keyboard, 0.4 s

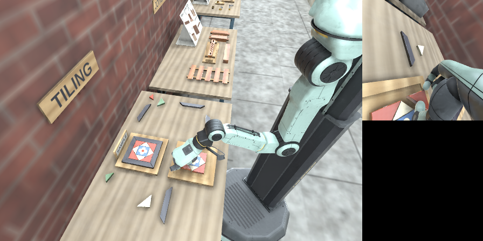R 8 855 500, -11 97 22, -89 1 -46, 18, tips 22 30 130, 23 80 130, 8 54 76, -13 51 68. Base. Camera 894, 0 74 68, 100 0 0

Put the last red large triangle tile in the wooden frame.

> f5 w1 x15
